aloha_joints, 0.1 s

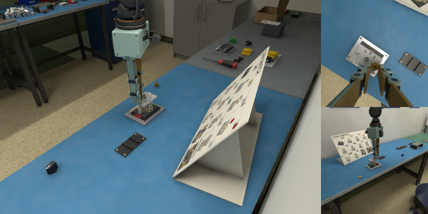R joints -31 34 100 0 46 35, 693 398 102, 0 0 -100, -7 -100 0, 20. Torso joints 46. Base. Camera 865 -277 553, -10 80 -59, 99 12 -1
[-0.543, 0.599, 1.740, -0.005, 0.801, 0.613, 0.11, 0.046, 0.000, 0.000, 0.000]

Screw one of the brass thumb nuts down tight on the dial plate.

[-0.543, 0.603, 1.735, 0.000, 0.803, 0.952, 0.09, 0.046, 0.000, 0.000, 0.000]
